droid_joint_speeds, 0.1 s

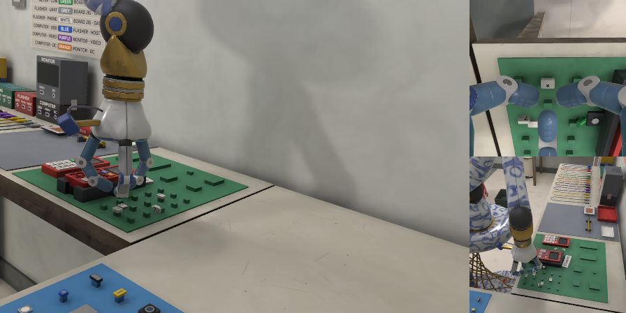R joints 2 30 -48 121 33 43 -126, 343 -257 893, 0 -1 -100, 58 82 -1, 18, tips 0 -17 133, 14 8 133, -15 8 133. Torso joints 520. Base. Camera -83 -678 1122, 86 45 -24, 49 -86 13

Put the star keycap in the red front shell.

[0.07, 0.07, 0.08, 0.01, 0.07, -0.07, -0.06, 0.88, 0.000, 0.000, 0.000, 0.000, 0.000, 0.000, 0.000, 0.000, 0.000, -0.001, 0.000, 0.000, 0.00]
